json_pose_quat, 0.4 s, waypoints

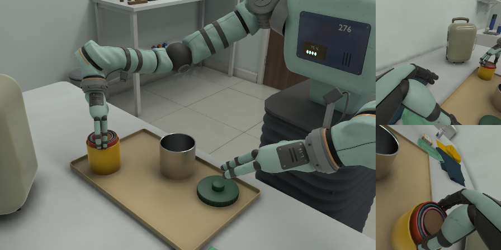R 621 -296 100, 0 -1 -100, 50 86 -1, 69, tips 12 0 105, 18 82 106, 4 82 106. L 564 135 227, -24 -67 -71, -94 34 0, 81, tips 13 10 103, 18 -89 104, 3 -90 105. Base. Camera 974 423 573, -58 -65 -49, -75 66 3
{"right": {"position": [0.621, -0.296, 0.100], "rotation": [0.001, 0.261, 0.965, -0.006], "gripper": 0.069, "thumb": [0.012, 0.000, 0.105], "index": [0.018, 0.082, 0.106], "middle": [0.004, 0.082, 0.106]}, "left": {"position": [0.564, 0.135, 0.227], "rotation": [0.316, 0.531, -0.755, 0.219], "gripper": 0.081, "thumb": [0.013, 0.010, 0.103], "index": [0.018, -0.089, 0.104], "middle": [0.003, -0.090, 0.105]}, "base": [0.000, 0.000, 0.000]}

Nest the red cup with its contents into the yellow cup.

{"right": {"position": [0.621, -0.296, 0.101], "gripper": 0.081, "thumb": [0.013, -0.030, 0.091], "index": [0.018, 0.109, 0.091], "middle": [0.004, 0.111, 0.091]}}
